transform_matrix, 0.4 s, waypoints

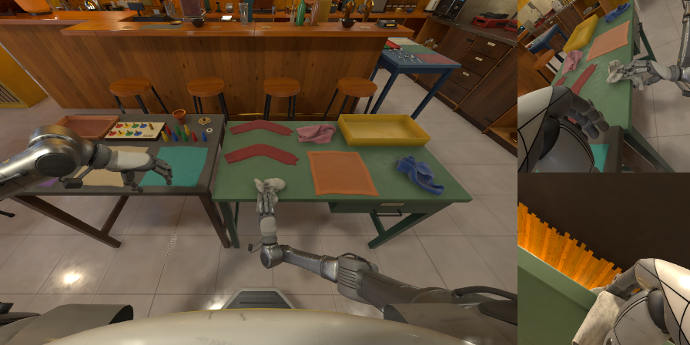R 535 -16 767, 99 8 -9, 9 1 100, 71, tips 12 13 137, 24 97 137, 6 103 136, -11 103 132. L 461 343 1000, 0 0 -100, -50 87 0, 69, tips 12 -8 134, 25 -94 135, 7 -93 135, -11 -94 131. Base. Head 0 50. Camera 131 2 1458, 64 0 -77, 0 -100 0
right matrix: -0.084 0.087 0.993 0.535 0.996 0.011 0.084 -0.016 -0.003 0.996 -0.088 0.767; gripper: 0.071; thumb: 0.012 0.013 0.137; index: 0.024 0.097 0.137; middle: 0.006 0.103 0.136; ring: -0.011 0.103 0.132
left matrix: -0.869 -0.496 0.003 0.461 -0.496 0.869 0.002 0.343 -0.004 0.000 -1.000 1.000; gripper: 0.069; thumb: 0.012 -0.008 0.134; index: 0.025 -0.094 0.135; middle: 0.007 -0.093 0.135; ring: -0.011 -0.094 0.131
base: 0.000 0.000 0.000
head: -0.002 0.871

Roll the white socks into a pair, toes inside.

right matrix: -0.085 0.086 0.993 0.535 0.996 0.010 0.084 -0.017 -0.003 0.996 -0.086 0.774; gripper: 0.064; thumb: 0.010 0.017 0.135; index: 0.024 0.092 0.136; middle: 0.006 0.099 0.135; ring: -0.011 0.099 0.132
left matrix: -0.868 -0.496 0.003 0.461 -0.496 0.868 0.002 0.343 -0.004 0.000 -1.000 1.000; thumb: 0.011 -0.008 0.134; ring: -0.011 -0.095 0.131
